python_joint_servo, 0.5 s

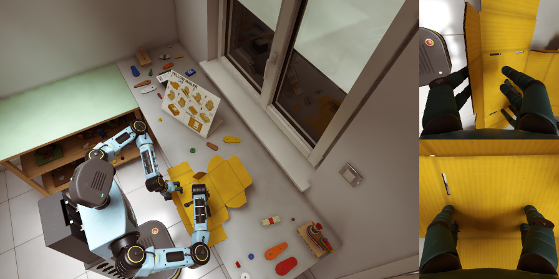R joints 56 21 -79 89 57 -87 -23, 446 -46 764, 2 0 -100, 3 100 0, 112, tips 19 -66 131, 19 67 131, -19 67 131, -19 -67 131. L joints 74 36 -109 133 -143 84 103, 349 81 809, 40 -1 -92, 92 -3 40, 45, tips 19 28 131, 19 -33 131, -19 -33 132, -19 28 131. Torso joints 669. Base. Camera 240 -523 2197, 27 49 -83, 88 -48 0
right.servo_j([0.977, 0.375, -1.375, 1.557, 1.002, -1.517, -0.399])
right.gripper.move(0.112)
right.move_thumb(0.019, -0.066, 0.131)
right.move_index(0.019, 0.067, 0.131)
right.move_middle(-0.019, 0.067, 0.131)
right.move_ring(-0.019, -0.067, 0.131)
left.servo_j([1.290, 0.634, -1.899, 2.314, -2.489, 1.466, 1.799])
left.gripper.move(0.045)
left.move_thumb(0.019, 0.028, 0.131)
left.move_index(0.019, -0.033, 0.131)
left.move_middle(-0.019, -0.033, 0.132)
left.move_ring(-0.019, 0.028, 0.131)
torso.move(0.669)
base.move(0.000, 0.000, 0.000)

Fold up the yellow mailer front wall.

right.servo_j([0.960, 0.376, -1.386, 1.546, 0.994, -1.493, -0.406])
right.gripper.move(0.102)
right.move_thumb(0.020, -0.059, 0.133)
right.move_index(0.019, 0.056, 0.135)
right.move_middle(-0.019, 0.065, 0.132)
right.move_ring(-0.019, -0.065, 0.131)
left.servo_j([1.326, 0.609, -1.776, 2.018, -2.173, 1.324, 1.499])
left.gripper.move(0.025)
left.move_thumb(0.019, 0.029, 0.131)
left.move_index(0.019, -0.022, 0.130)
left.move_middle(-0.019, -0.023, 0.131)
torso.move(0.668)
